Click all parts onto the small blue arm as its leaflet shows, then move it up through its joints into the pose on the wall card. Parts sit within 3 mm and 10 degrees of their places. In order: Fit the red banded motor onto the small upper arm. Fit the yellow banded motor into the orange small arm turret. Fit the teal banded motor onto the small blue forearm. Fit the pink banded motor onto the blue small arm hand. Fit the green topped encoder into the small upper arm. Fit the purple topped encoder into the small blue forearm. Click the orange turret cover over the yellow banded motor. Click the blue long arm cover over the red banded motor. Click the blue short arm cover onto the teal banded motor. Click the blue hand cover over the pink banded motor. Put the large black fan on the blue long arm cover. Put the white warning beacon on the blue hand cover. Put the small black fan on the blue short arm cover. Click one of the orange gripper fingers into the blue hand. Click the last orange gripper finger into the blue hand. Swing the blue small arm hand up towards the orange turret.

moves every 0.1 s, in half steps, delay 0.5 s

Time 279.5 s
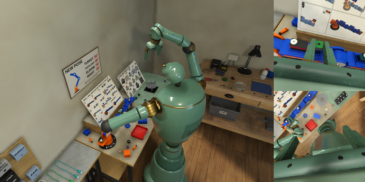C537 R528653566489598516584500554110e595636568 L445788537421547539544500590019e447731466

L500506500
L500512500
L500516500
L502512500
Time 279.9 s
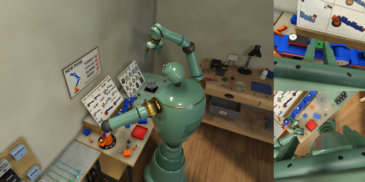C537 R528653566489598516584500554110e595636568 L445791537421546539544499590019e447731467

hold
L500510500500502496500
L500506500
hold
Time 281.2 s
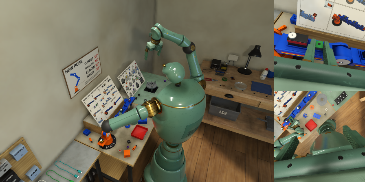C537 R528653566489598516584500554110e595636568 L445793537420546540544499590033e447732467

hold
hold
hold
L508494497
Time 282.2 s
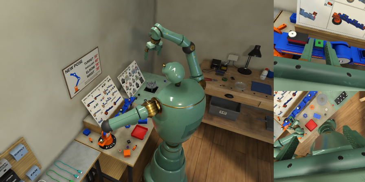C537 R528653566489598516584500554110e595636568 L447791536421546540544498590028e448732467

L479482476463528454500
L508478459467532453500
L529478451469532453500
L537480454475528460500
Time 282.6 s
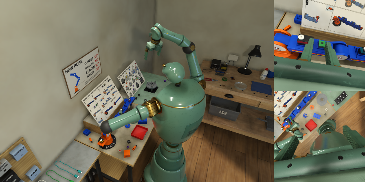C537 R528653566489598516584500554110e595636568 L445785531428558538549503587028e448721457

L534486464483520470500
L524492477488514481500
L511498491495506491500
hold
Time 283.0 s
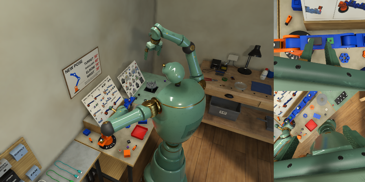C537 R528653566489598516584500554110e595636568 L445780524461587531569505573028e455708440

hold
hold
hold
hold
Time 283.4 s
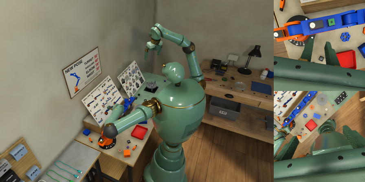C537 R528653566489598516584500554110e595636568 L450778519478594527577500564028e458705435

B500500505
B500500514
B501500524
B501500533
B501500542
B502500551
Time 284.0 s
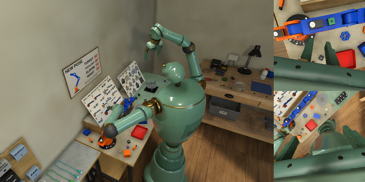C537 R528653566489598516584500555110e595636568 L450778518478594527576499565028e459705434

B502499559
B502499565
B503500571
B503500575
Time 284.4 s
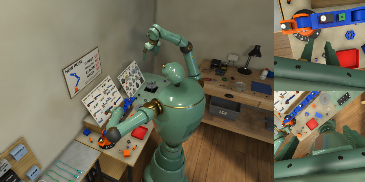C537 R522653561488598515578500562110e589636570 L449778506476594524569499572028e466705424

B502499579
B502499581
B503500581
B503500580
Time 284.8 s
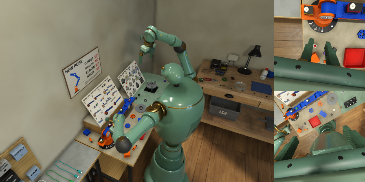C537 R512653551485598512565500576110e576636572 L452778483471594519554499584028e483705405

B503500578
B503500574
B502499570
B502499565
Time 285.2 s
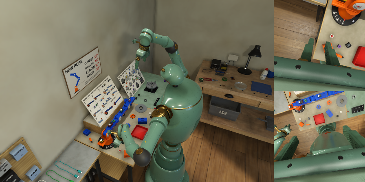C537 R503653535483598508545500590110e560636571 L461778454468594512533499595028e510705387

L502498502 B502500558
B502500550
B501500541
B501500532
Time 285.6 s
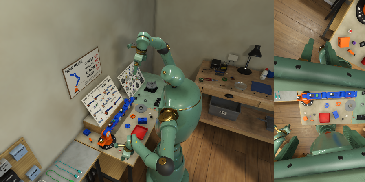C537 R498653519481598504523500597110e545636567 L475778430466594504511499599028e538705376

B501500523
B500500513
hold
hold
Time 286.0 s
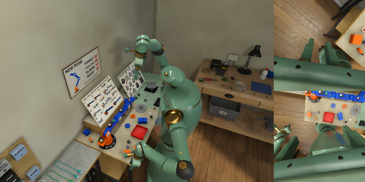C537 R497653507481598501508500600110e536636562 L487778416466594499495499600028e559705372

hold
hold
hold
R480514500500510500460
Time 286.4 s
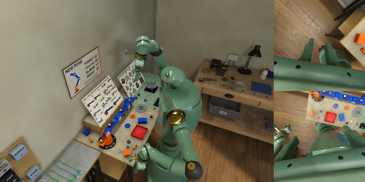C537 R497653503481598501503500600110e533636560 L492778412466594497490499600028e565705371

R458532501500522500460
R436552501498534500460
R420566501498542500463
R414576502498548500500
R414584502498550500500
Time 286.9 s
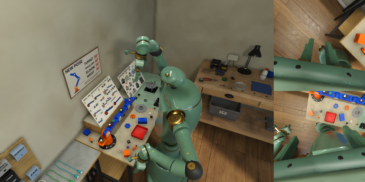C537 R497653504481598501504500600110e532636560 L492778413466594497491499600028e565705371

R420592501498548502500
R424598500498548502500
R430602500498546502500
R436604499498546504500
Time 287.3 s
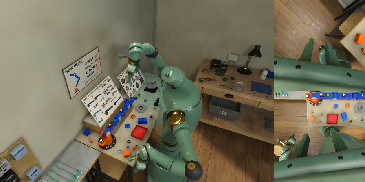C537 R482666504482598505531501595034e521642559 L492778413466594497491499600028e565705371

R443608498496546504500
R451612495496544504500
R457616495496544504500
R463618494497544506500
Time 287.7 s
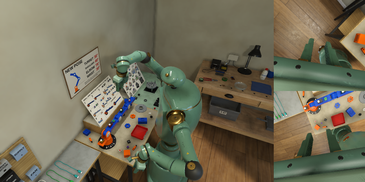C537 R464686504484598510563502577034e509653557 L492778413466594497491499600028e565705371

R473618491497542506500e462574498
R481620490494540505500
R489622487494540505500
R496624486494540505500
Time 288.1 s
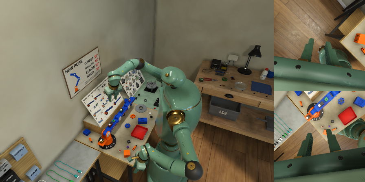C537 R453710504486598514585504552034e499666556 L492778413466594497491499600028e565705371

R506622485492540503500
R514622482490540503500
R520620482490538503500
R528618479490538501500
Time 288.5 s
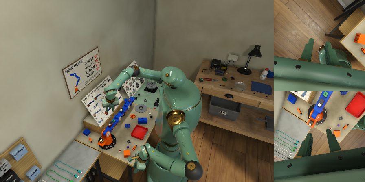C537 R447737502488598516597508522034e491682554 L492778413466594497491499600028e565705371

R538616478490538499500
R545614475490538499500
R551610474490538499500
R557606473488538497500
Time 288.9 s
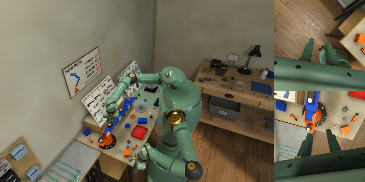C537 R448764498490599514599511492034e488699553 L492778413466594497491499600028e565705371

R561596473487536495500
R562584475489534495500e518574498
R552564478491526495500
R538542484494518497500
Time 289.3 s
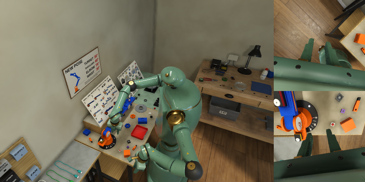C537 R457789493494599509593509463034e488716551 L492778413466594497491499600028e565705371

R519522492
R506506499
hold
hold
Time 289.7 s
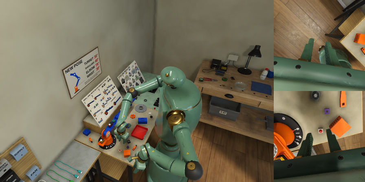C537 R470809487499600502580502440034e492731551 L492778413466594497491499600028e565705371

hold
hold
R509510513500504500500
R519522524498506500500
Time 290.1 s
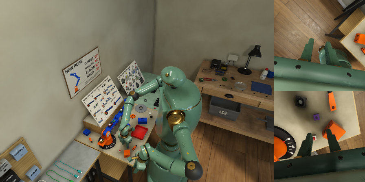C537 R473813486500600500577500436034e492733550 L492778413466594497491499600028e565705371

R521536528498506500500
R517544524
R509542513500502498500
R502534504
R502528500
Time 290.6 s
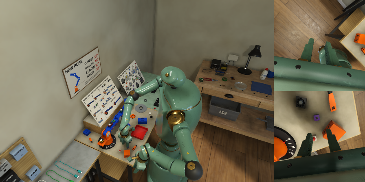C537 R475815487500600500575500434034e492734554 L492778412466594497491499600028e565705371

R502522500
R500512502
hold
hold
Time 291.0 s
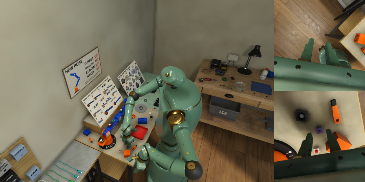C537 R477824491501600500574499433034e494740555 L492778413466594497491499600028e565705371

hold
R500500500500500502466
hold
R502498500500500500500
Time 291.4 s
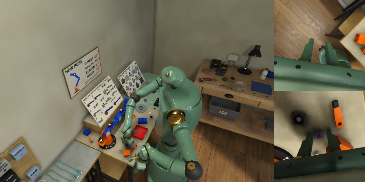C537 R478828491501600500574499433034e495742555 L492778413466594497491499600028e565705371

hold
hold
hold
R500490500
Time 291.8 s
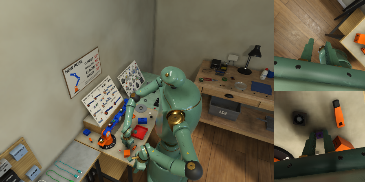C537 R477828491500600500574500433015e495742555 L492778413466594497491499600028e565705371

R500474500
R501456506
R502446516
R504434532500498500500
R506420552500494498500
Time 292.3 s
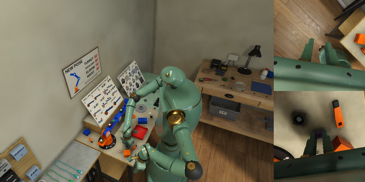C537 R478827491500600500574500433015e495741555 L492778413466594497491499600028e565705371

R508410568502492498500
R509408578502492498500
R510418587502490498500
R511430599502490500500
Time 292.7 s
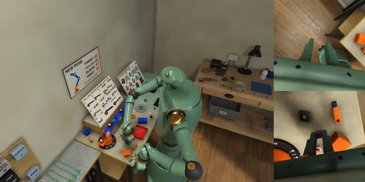C537 R478816495499600499574500433015e490734561 L492778413466594497491499600028e565705371

R512448609502490500500
R513466617502490498500
R513482621502490498500
R514494623502490500500
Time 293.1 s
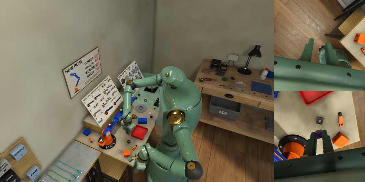C537 R480797511500600499578500438015e487720580 L492778413466594497491499600028e565705371

R512500625502490500500
R508500624502490500500
R495500619502490498500
R472502614502490498500
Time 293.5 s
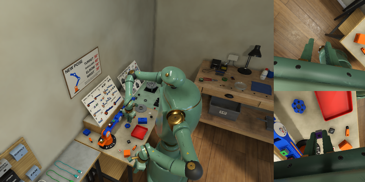C537 R482788535499600499583500444015e493711604 L492778413466594497491499600028e565705371

R444502591502492500500
R415500554502492500500
R410500526502492502500
R429498512500494502500
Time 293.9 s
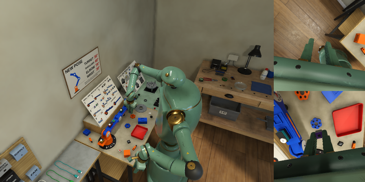C537 R484788561500600499587500450015e507708625 L492778413466594497491499600028e565705371

R459498509
R484500504
R496500500
hold
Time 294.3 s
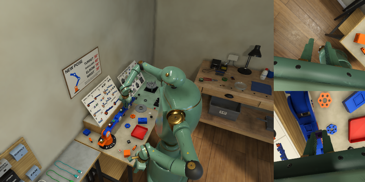C537 R468788575501600500590500456015e510706627 L492778413466594497491499600028e565705371

hold
R515508508502502500500
R526516517
R524520517502502500500
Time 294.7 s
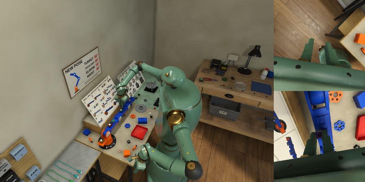C537 R463788576500600500590500457015e508707626 L492778413466594497491499600028e565705371

R513518511
R506514503
R502510502
R502510502
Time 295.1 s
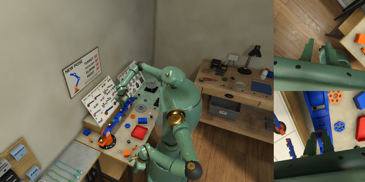C537 R465790578500600501590501456015e510707627 L492778413466594497491499600028e565705371

R504508502
R502506502
R500506502
R500510500
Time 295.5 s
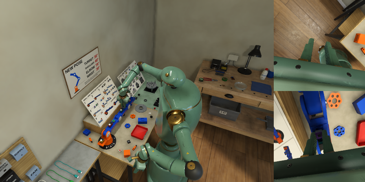C537 R467793579500600501590501456015e511709628 L492778413466594497491499600028e565705371

R500510500
R498512500
hold
R498508500
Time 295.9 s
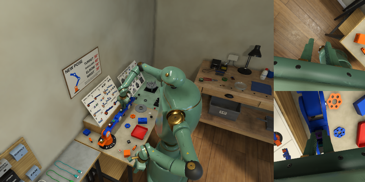C537 R468795579500600501590500456015e511710628 L492778413466594497491499600028e565705371

R498506500
hold
hold
R498504500500500500540 L492510519500500500538
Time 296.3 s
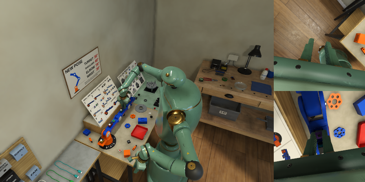C537 R468795579500600501590501456015e510710628 L492778413465594497491499600028e565705371

R498504500500500500540 L486522540500500498500
R498504500500500502540 L483534564
R500498500500500502531 L483540582500502496500
R502482502 L482546595500502496500
R503464508 L479550599500502496500
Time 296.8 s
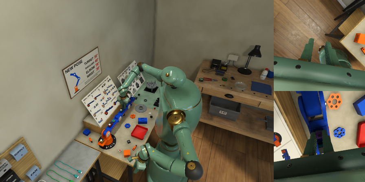C537 R468795579500600501590500456018e510710628 L492778413465594497490499600029e563706371

R505452528498494500500 L479552599
R508450551496484498500 L479552599500500496500e390558563
R515458579494468499500 L479550601500500496500
R517472601492452501500 L477548601500502498500
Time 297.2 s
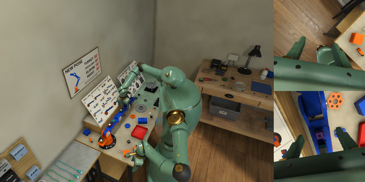C537 R467796579500600502590501455086e511710628 L488787428468595497491500600066e542715374

R518484611490446503500 L478548595500502498500
R519492615488446503500 L481544585500502498500
R519498615490446503500 L485532564502502498500
R519506613491446505500 L491522543
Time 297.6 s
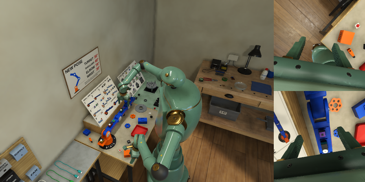C537 R469786587500600499593500464086e520705636 L483798450471596497491500600066e518729387

R518522607491446507500 L496510521
R517544597491446507500 L499502506500500500500
R511570563491450507500
R503586528493454509500
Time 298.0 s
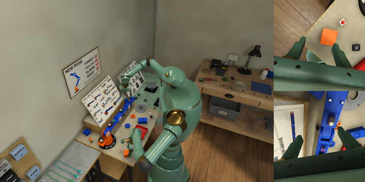C537 R473783611499600491600501502086e538705644 L479809470473596497492501600066e505738404

R501576506495464509500
R500554498497474506500e473510491
R502528498
R500508498500496502500
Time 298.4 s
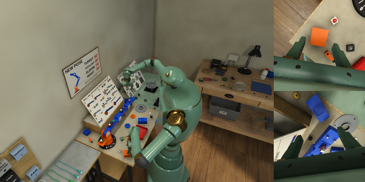C537 R477790633500598482591508540086e543709646 L478811474474597498493500600066e504740406

hold
hold
R500498500
hold
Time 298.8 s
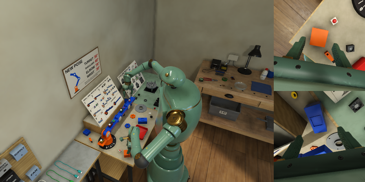C537 R477804635500598478578514561086e538711644 L478811474474597498493500600066e504740406

L500500498
hold
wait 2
L500518500500498500500
L500536500500496500500
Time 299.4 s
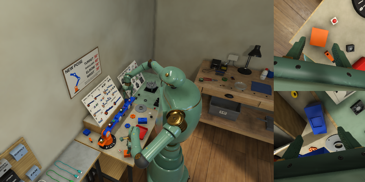C537 R477805635500598478578514561086e538711644 L478811474474597498493500600066e504740406

L498538498
L494532499
L492528499
L494528499
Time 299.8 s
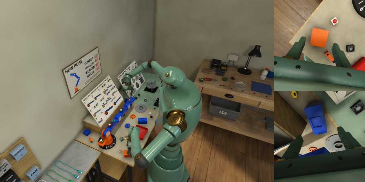C537 R477805635500598478578514561086e538711644 L477812474474597498492500600066e504740406

L494526499
L494524501
L498514500
hold
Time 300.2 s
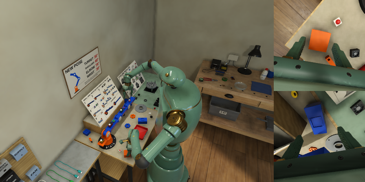C537 R477805635500598478578514561086e538711644 L476820474474597497491500600066e505744408

hold
L500500498500500500460
L500500500500500500460
L500500500500500500460
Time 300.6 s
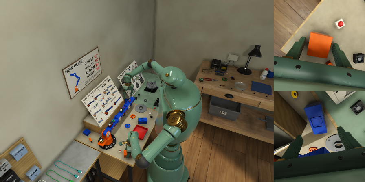C537 R477805635500598478578514561086e538711644 L475825474474597497491500600066e506746410

L502498500500500500490
L502498500500500500490
L500500500500500500490
L500498500
L500482500
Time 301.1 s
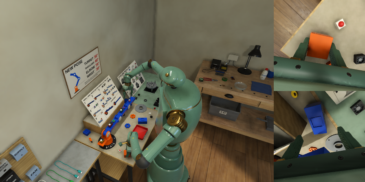C537 R477805635500598478578514561086e538711644 L475825473474597497491500600047e506746410

L498464500
L494450503
L487440508500496500500
L475422513502478498500
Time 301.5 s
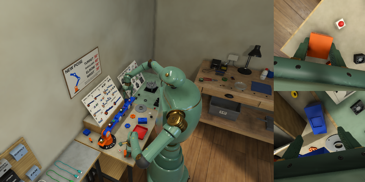C537 R477805635500598478578514561086e538711644 L475825473474597497491500600047e506746409

L462406518502462496500
L452400523500452496500
L443400527500448496500e445432548
L429414534500448498500
